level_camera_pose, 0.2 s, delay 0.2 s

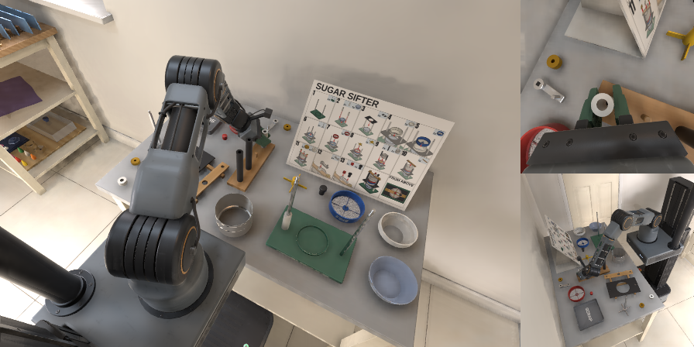R 50 691 710, 72 70 4, 5 0 -100, 20. Base. Camera 741, 4 78 62, 100 -5 0
R513673428572570504505500400020 B500500500

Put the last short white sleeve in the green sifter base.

R513665427572570505507500400000
